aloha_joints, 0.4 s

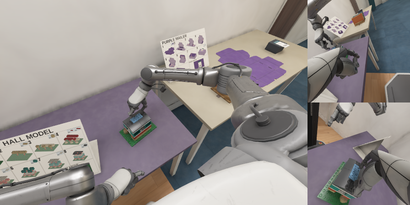R joints 42 56 -53 98 102 -63 -64, 565 -230 147, 0 3 -100, -16 99 3, 26, tips 15 21 122, 17 80 124, 7 47 74, -11 45 66. L joints 50 35 -87 132 -158 62 -124, 272 -34 128, -8 -6 -99, -50 87 -1, 0, tips 27 -85 102, 31 -119 131, 5 -43 71, -11 -40 63. Torso joints 823. Base. Camera 121 -44 779, 55 -35 -75, -54 -84 0
[0.876, 0.603, -1.525, 2.298, -2.752, 1.079, -2.171, 0.00, 0.027, -0.085, 0.102, 0.031, -0.119, 0.131, 0.005, -0.043, 0.071, -0.011, -0.040, 0.063, 0.737, 0.977, -0.927, 1.715, 1.772, -1.104, -1.117, 0.25, 0.015, 0.021, 0.122, 0.017, 0.080, 0.124, 0.007, 0.047, 0.074, -0.011, 0.045, 0.066, 0.823, 0.000, 0.000, 0.000]

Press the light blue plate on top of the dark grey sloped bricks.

[0.876, 0.604, -1.525, 2.298, -2.752, 1.079, -2.171, 0.00, 0.027, -0.085, 0.102, 0.031, -0.119, 0.131, 0.005, -0.043, 0.069, -0.011, -0.040, 0.063, 0.753, 0.977, -0.942, 1.719, 1.740, -1.111, -1.091, 0.25, 0.015, 0.022, 0.122, 0.017, 0.080, 0.124, 0.007, 0.047, 0.080, -0.011, 0.043, 0.071, 0.823, 0.000, 0.000, 0.000]
